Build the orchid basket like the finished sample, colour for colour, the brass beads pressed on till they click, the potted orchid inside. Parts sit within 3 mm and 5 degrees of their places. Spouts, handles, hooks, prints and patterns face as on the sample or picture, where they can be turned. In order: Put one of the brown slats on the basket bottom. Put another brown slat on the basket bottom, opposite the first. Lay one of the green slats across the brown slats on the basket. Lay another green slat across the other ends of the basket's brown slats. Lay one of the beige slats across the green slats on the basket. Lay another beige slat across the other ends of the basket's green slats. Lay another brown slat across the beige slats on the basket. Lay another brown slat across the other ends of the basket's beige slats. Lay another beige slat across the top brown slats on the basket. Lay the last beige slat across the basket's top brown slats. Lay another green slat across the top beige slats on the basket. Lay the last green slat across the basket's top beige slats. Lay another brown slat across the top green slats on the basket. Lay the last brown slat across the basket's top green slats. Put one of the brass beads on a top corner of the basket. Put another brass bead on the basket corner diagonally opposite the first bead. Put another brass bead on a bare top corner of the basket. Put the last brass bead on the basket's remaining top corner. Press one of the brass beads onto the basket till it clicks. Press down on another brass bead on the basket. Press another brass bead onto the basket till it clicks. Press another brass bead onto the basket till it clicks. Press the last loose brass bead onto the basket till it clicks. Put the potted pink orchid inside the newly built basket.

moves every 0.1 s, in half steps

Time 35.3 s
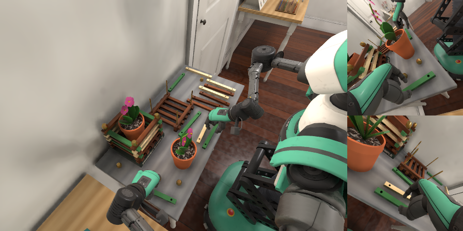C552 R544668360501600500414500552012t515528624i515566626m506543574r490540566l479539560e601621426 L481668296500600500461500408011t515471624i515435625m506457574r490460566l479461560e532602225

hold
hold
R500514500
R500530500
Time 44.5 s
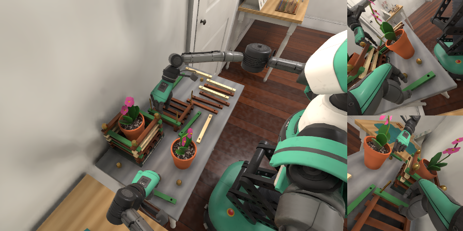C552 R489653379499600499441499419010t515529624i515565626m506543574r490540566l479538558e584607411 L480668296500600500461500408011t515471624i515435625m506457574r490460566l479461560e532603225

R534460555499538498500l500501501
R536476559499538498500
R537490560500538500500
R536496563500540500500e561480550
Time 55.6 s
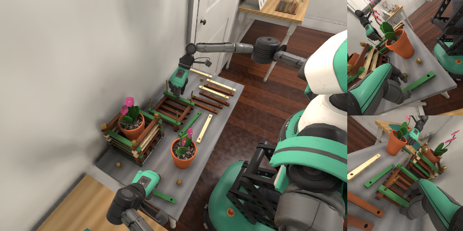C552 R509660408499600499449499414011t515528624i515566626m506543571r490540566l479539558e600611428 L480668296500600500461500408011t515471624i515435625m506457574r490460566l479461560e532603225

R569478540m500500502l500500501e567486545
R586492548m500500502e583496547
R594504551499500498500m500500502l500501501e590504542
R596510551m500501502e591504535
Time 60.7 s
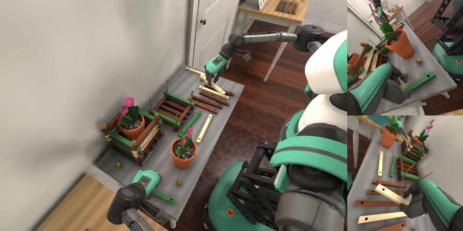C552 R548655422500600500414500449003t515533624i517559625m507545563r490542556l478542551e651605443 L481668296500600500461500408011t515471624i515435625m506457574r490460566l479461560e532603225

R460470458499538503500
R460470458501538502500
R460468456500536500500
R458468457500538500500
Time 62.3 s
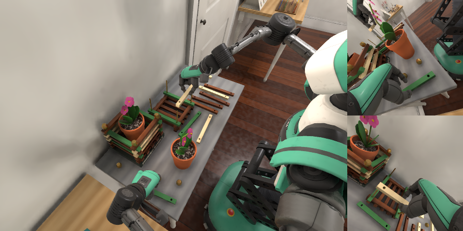C552 R514633386500600500413500549003t517533624i517559625m507545563r490542556l478542551e602588427 L481668296500600500461500408011t515471624i515435625m506457574r490460566l479461560e532602225

R488524488
R497518497500502500500
R500508500
hold
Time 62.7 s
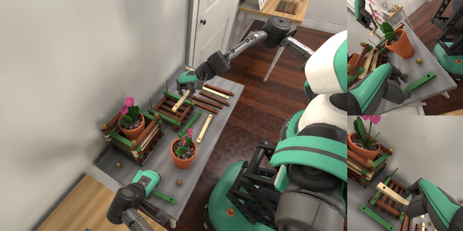C552 R511637383500600500415500553003t517533624i517559625m507545563r490542556l478542551e599590425 L481668296500600500461500408011t515471624i515435625m506457574r490460566l479461560e532602225

hold
hold
R501502502501496497500
R501504502502492495500
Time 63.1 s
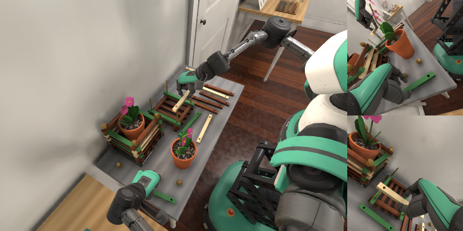C552 R511638383501600501414500551003t517533624i517559625m507545563r490542556l478542551e599590425 L481668296500600500461500408011t515471624i515435625m506457574r490460566l479461560e532602225

R501506502
R503508501
R502510499500498500500
R500510500
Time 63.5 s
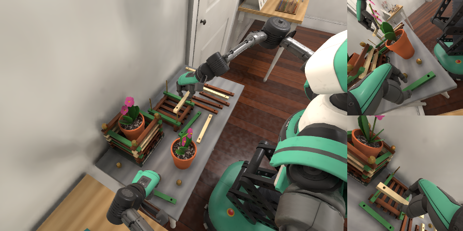C552 R512639383502600501413501549003t517533624i517559625m507545563r490542556l478542551e599591426 L481668296500600500461500408011t515471624i515435625m506457574r490460566l479461560e532602225

R500512500
R500514500
R500522500
R500530500t502519493i502484494
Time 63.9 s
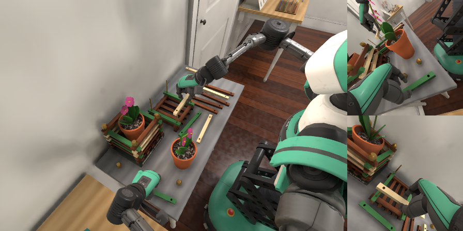C552 R512644383502600501413501549003t517533624i517559625m507545563r490542556l478542551e599592426 L481668296500600500461500408011t515471624i515435625m506457574r490460566l479461560e532602225

R502546499e498514501
R500560500e496520500
R500566500e496526500
R500562500e496528500
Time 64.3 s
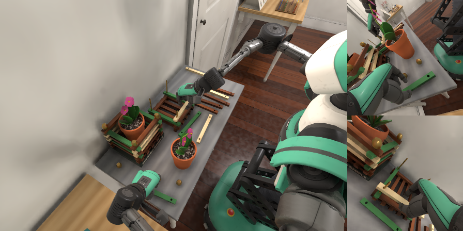C552 R512656383502600501413501549003t517534624i516559625m507545563r490542556l478542551e598597426 L481668296500600500461500408011t515471624i515435625m506457574r490460566l479461560e532602225

R500546500
R500530500
R500512500
hold
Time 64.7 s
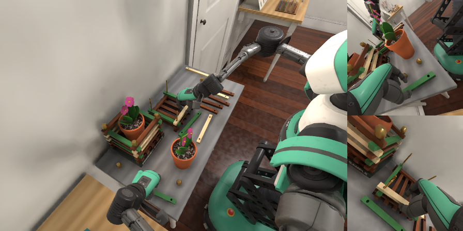C552 R512661383502600501413501549003t517534624i516559625m507545563r490542556l478542551e598600426 L481668296500600500461500408011t515471624i515435625m506457574r490460566l479461560e532602225

hold
Rt501514496i502487496
Rt500505499i500496499
Rt500499500i500501500
Rt500499500i500501500
Rt500498500i500502500
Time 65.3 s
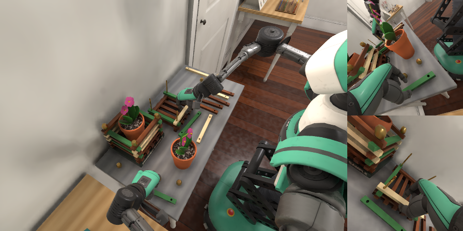C552 R512661383502600501413501549007t516531624i516561626m507545563r490542556l478542551e598600426 L481668296500600500461500408011t515471624i515435625m506457574r490460566l479461560e532602225

Rt500498500i499502500
Rt500497500i499503500
hold
R502500499i500502500m500498503r500500503l500499504
Rt499499500m500499503r500499504l500499503
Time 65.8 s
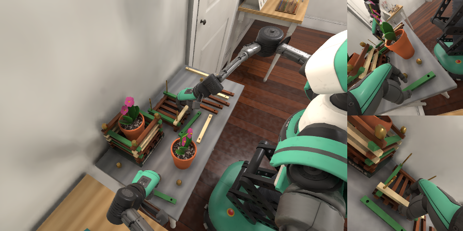C552 R512662383502600501413501549011t516529624i516564626m507545564r490542557l478541551e598600426 L481668296500600500461500408011t515471624i515435625m506457574r490460566l479461560e532602225

Rt499500500i500501500m500499507r500498507l501498506
Rm500500504r500499504l501500503
R500498500r500501504l500500503
R500486500i499500500m500500502r500500502l500500502
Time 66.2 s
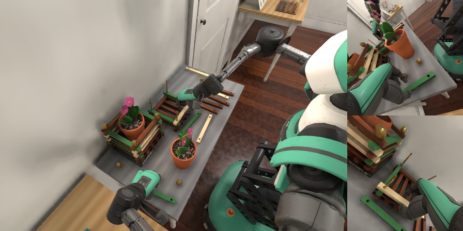C552 R512662383502600501413501549011t515528624i516565626m507544569r490541563l478540557e598600426 L481668296500600500461500408011t515471624i515435625m506457574r490460566l479461560e532602225

R504472498r500500502
R516466491m500500502
R533470480m500500502r500499501l501500501
R552484465500498500500m499500502r500499501e515486511
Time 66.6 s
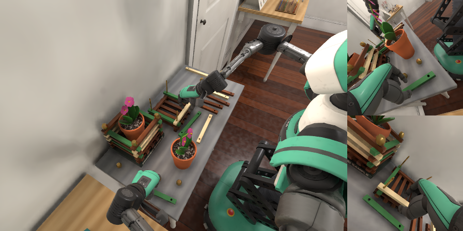C552 R515656381502600501413501549011t515528624i515565626m507543571r490541565l478540558e599598427 L481668296500600500461500408011t515471624i515435625m506457574r490460566l479461560e532602225

R569500453498496501500m499500502e515492511
R578516449498496501500m500500502r500500501l500499501e516500513
R577530452498496501500e514510512
R561542461498496501500e504518505
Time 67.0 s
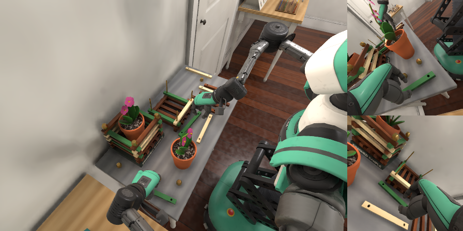C552 R529657373501600501412500547011t515528624i515565626m506543573r490540566l479539559e602597429 L481668296500600500461500408011t515471624i515435625m506457574r490460566l479461560e532602225

R540548472e498522501
R522546484
R508534494
R502520499
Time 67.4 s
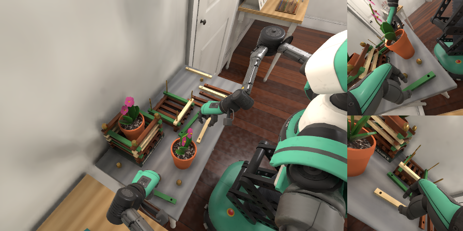C552 R536667368500600500411500545011t515528624i515565626m507543574r490540566l478539560e602602429 L481668296500600500461500408011t515471624i515435625m506457574r490460566l479461560e532602225

hold
R500500500
hold
R500502500
R500514500
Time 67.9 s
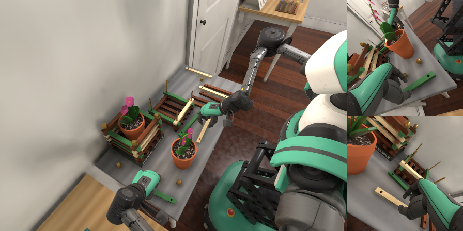C552 R536669368500600500411500545011t515528624i515565626m507543574r490540566l478539560e602602429 L481668296500600500461500408011t515471624i515435625m506457574r490460566l479461560e532602225

R500528500
R500534500
R500528500
R502516499
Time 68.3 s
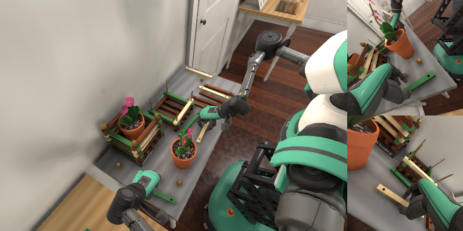C552 R536675368501600500411501545011t515528624i515565626m507543574r490540566l478539560e601606429 L481668296500600500461500408011t515471624i515435625m506457574r490460566l479461560e532602225

hold
hold
hold
Rt500505500i501493500
hold
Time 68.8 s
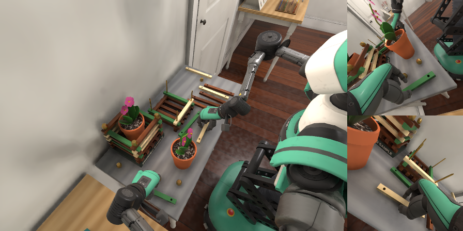C552 R536675368501600500411500545009t515529625i515564626m507543574r490540566l478539560e601606429 L481668296500600500461500408011t515471624i515435625m506457574r490460566l479461560e532602225

Rt500505500i501493500
Rt499501500
Rt500507498i501491497m500500499r500500499l501500499
Rt501515495i502485494m500500497r500500497l501500497
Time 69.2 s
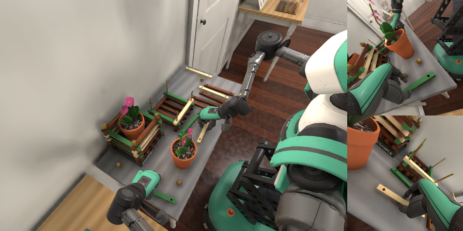C552 R536675368501600500411500545004t515531625i516559626m507543574r490540566l478539560e601606429 L481668296500600500461500408011t515471624i515435625m506457574r490460566l479461560e532602225

Rt502520493i503481492
Rm500500497r500500497
Rt502520493m500500497r500500497l501501497
Rm500500497
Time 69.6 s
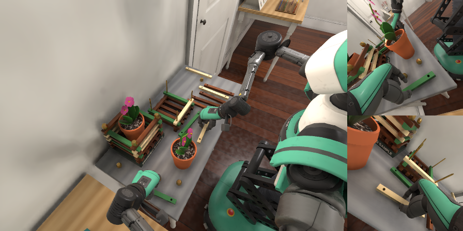C552 R536675368501600500411500545003t515533624i516558626m507544570r490540562l479539556e601606429 L481668296500600500461500408011t515471624i515435625m506457574r490460566l479461560e532602225

R500494500t502519493m500500497r500500497
R500482500m500500497r500501497l500500498
R500462500e503474503
R498440501m500500497r500501497l500500498e503464503
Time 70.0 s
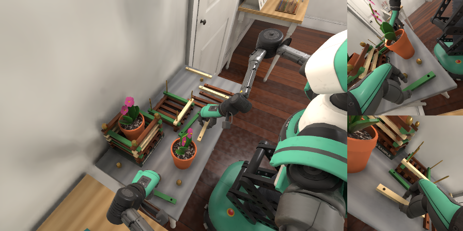C552 R536670368500600500411500545003t515533624i516558626m507544566r490541559l479540553e601604429 L481668296500600500461500408011t515471624i515435625m506457574r490460566l479461560e532602225

R493420505e509458505
R486406508500502500500e508456503
R474400515m500501498r500501499l500501499e506454498
R463406525500504500500e506460499
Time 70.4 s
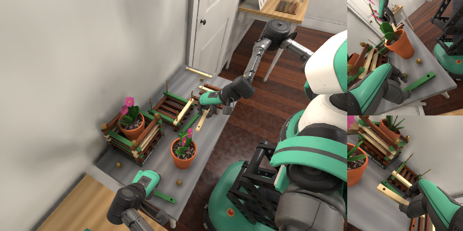C552 R533653370500600500411500546003t515533624i516558626m507544564r490541557l479540552e603595430 L481668296500600500461500408011t515471624i515435625m506457574r490460566l479461560e532603225

R448414535500504500500e499466492
R433430542500504500500r499501499l500501499e494476492
R423444548500504500500e486486487
R416458553500504500500e480490483
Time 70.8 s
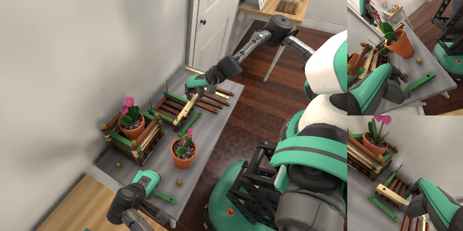C552 R517637379501600500413501549003t515533624i516558626m507545563r490542556l478542551e602589428 L481668296500600500461500408011t515471624i515435625m506457574r490460566l479461560e532603225

R412470555501504502500e476494480
R411482556501504502500e470504476
R411496557501504502500e463508470
R410510558501504502500e459514465
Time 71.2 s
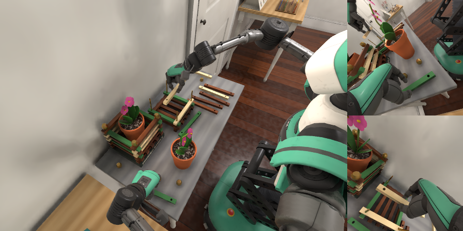C552 R498634390501600500414501551003t515533624i516558626m507545563r490543556l478542551e595589422 L481668296500600500461500408011t515471624i515435625m506457574r490460566l479461560e532602225

R414516554502504504500e461520465
R426518547e463518464
R441514536
R459510526
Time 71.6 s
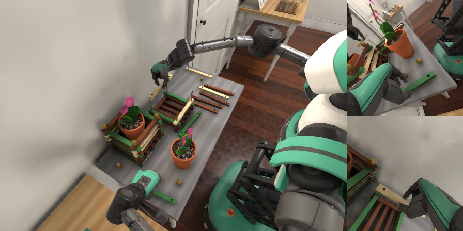C552 R484637399500600500415500553003t515533624i516558626m507545563r490543556l478542551e587593414 L480668296500600500461500408011t515471624i515435625m506457574r490460566l479461560e532602225

R476508515
R488504507
R494502502
hold
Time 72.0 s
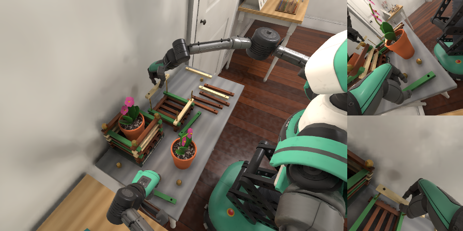C552 R481638401500600500415500553003t515533624i516558626m507545563r490543556l478542551e585594411 L481668296500600500461500408011t515471624i515435625m506457574r490460566l479461560e532602225

hold
hold
R500506500
R500512500501500497500
R500516500
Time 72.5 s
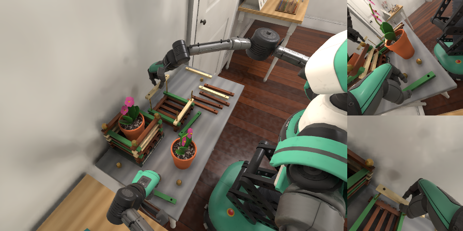C552 R481639401500600500415500553003t515533624i516558626m507545563r490543556l478542551e585595411 L481668296500600500461500408011t515471624i515435625m506457574r490460566l479461560e532602225

R502518499
R502520499
R500526500
R500540500
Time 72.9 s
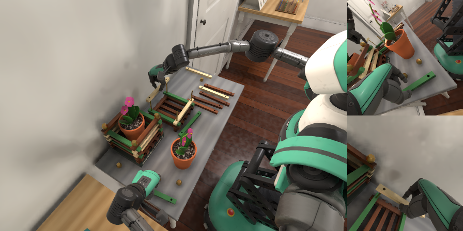C552 R481643401501600501415500552003t515533624i516558626m507545563r490543556l478542551e585597411 L481668296500600500461500408011t515471624i515435625m506457574r490460566l479461560e532602225

R500558500
R501570502e499526503
R500568500
R502554499
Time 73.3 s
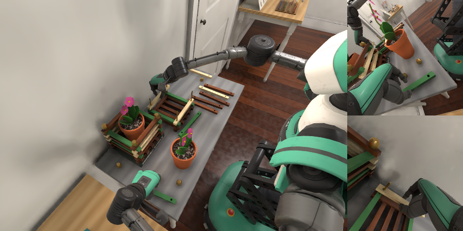C552 R481657401501600501415500553003t515533624i516558626m507545563r490543556l478542551e585602411 L481668296500600500461500408011t515471624i515435625m506457574r490460566l479461560e532603225

R502534499
R500516500
R500504500
hold
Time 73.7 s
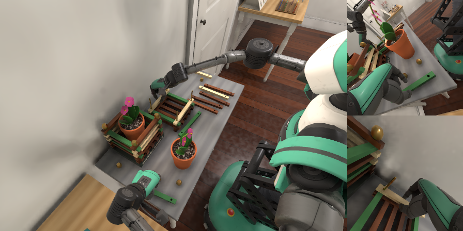C552 R481661401500600501415500553003t515533624i516558626m507545563r490543556l478542551e584605411 L481668296500600500461500408011t515471624i515435625m506457574r490460566l479461560e532603225

hold
Rt502514496i502486495
Rt501505499i501495499
Rt500499500i500501500
Rt500499500i500501500
Rt500498500i500502500
Rt500498500i500502500
Rt500496500i499505500m500500502r500499501l500499501
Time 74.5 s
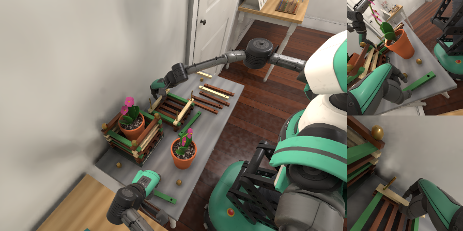C552 R481662401501600501415500553007t515530624i516561626m507545563r490543556l478542551e585605411 L481668296500600500461500408011t515471624i515435625m506457574r490460566l479461560e532603225

Rm500500504r501497503
Rt500499500m500499504r500498506l501498505
Rm499499507r500499505l501499504
Rm499500504
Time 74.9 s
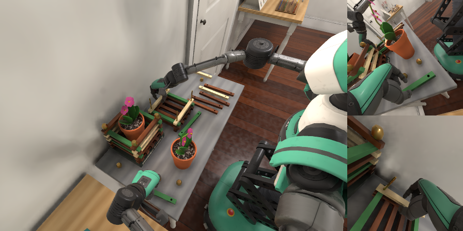C552 R481662401501600501415500553012t515528624i515565626m507544567r490540560l478540554e585605411 L481668296500600500461500408011t515471624i515435625m506457574r490460566l479461560e532603225

Rm499501504r500500502l500500502
R500498500m500500502r500500502
R500488500m500500502r500500502l500500502
R502474499m500500502r500500502
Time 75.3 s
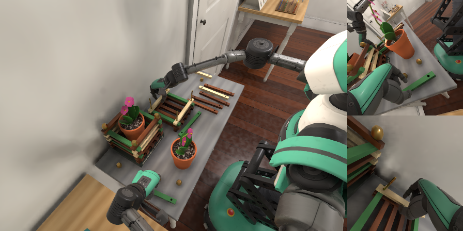C552 R481661401501600501415500553011t515528624i515566626m506544572r490540564l478539557e584604411 L481668296500600500461500408011t515471624i515435625m506457574r490460566l479461560e532603225

R505454502500496500500m500500502r500500502l501500502
R513440505500490500500r500500502
R528436510500480500500
R544442516500470500500l500500501e551470554
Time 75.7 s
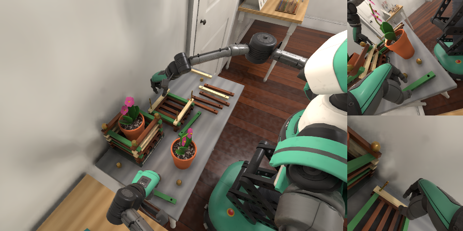C552 R484650401500600501411500546011t515528624i515566626m506544574r490540566l479539559e588600416 L480668296500600500461500408011t515471624i515435625m506457574r490460566l479461560e532603225

R557460521500464500500
R563480525498462501500
R567500526497460499500
R565510524499460498500
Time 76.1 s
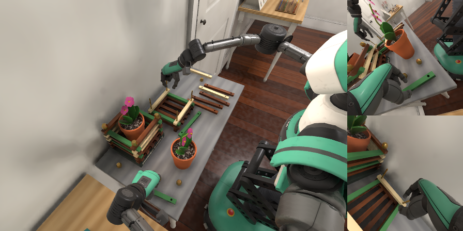C552 R495645406499600500403499524011t515528624i515566626m506544574r490540566l479539559e602598429 L481668296500600500461500408011t515471624i515435625m506457574r490460566l479461560e532602225

R565516524499462498500
R565520524499462498500
R565518524499460498500
R564520523499460498500
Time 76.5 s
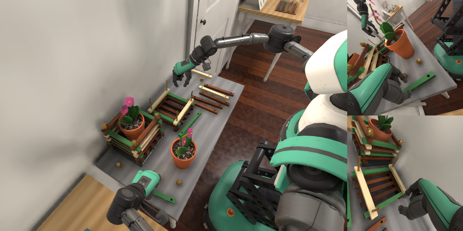C552 R508648411500600500400500496011t515528624i515566626m506544574r490540566l479539559e616603437 L481668296500600500461500408011t515471624i515435625m506457574r490460566l479461560e532602225

R564518523498462501500e561514522
R565520524498462501500
R563520525499462498500
R563520525499460498500
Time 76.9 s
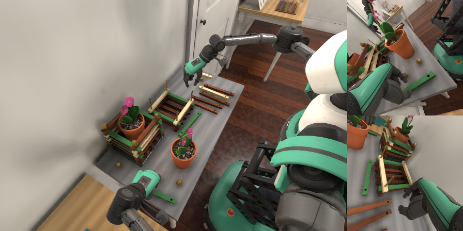C552 R523652417500600500406500465011t515528624i515566626m506544574r490540566l479539559e628606442 L481668296500600500461500408011t515471624i515435625m506457574r490460566l479461560e532602225

R562518523499460498500
R565520524499460498500
R565520524499460498500
R565518524500462500500
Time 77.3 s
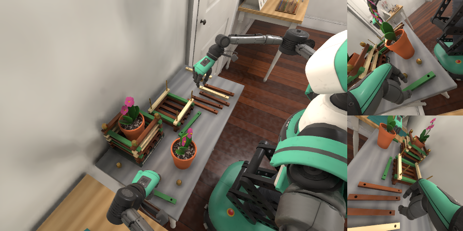C552 R536656423500600499420499440011t515528624i515566626m506544574r490540566l479539559e638610443 L481668296500600500461500408011t515471624i515435625m506457574r490460566l479461560e532602225

R564518523502462499500
R564520523502460499500
R567522526499462498500
R568522527499464498500e530500500
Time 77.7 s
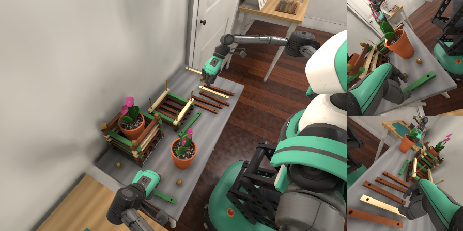C552 R550661428500600499440499420011t515528624i515566626m506544574r490540566l479539559e645612443 L481668296500600500461500408011t515471624i515435625m506457574r490460566l479461560e532602225

R567526526499472498500e532498499
R562526523499482498500
R543528514
R521526508
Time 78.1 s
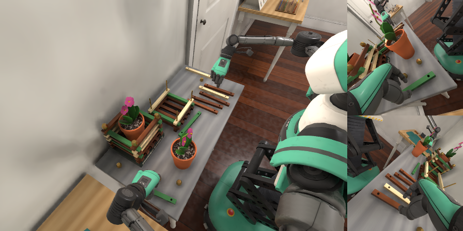C552 R562666433500600499452499412011t515528624i515566626m506544574r490540566l479539559e652613443 L481667296500600500461500408011t515471624i515435625m506457574r490460566l479461560e532602225

R505516502502498499500
hold
R499500498500500500500
hold
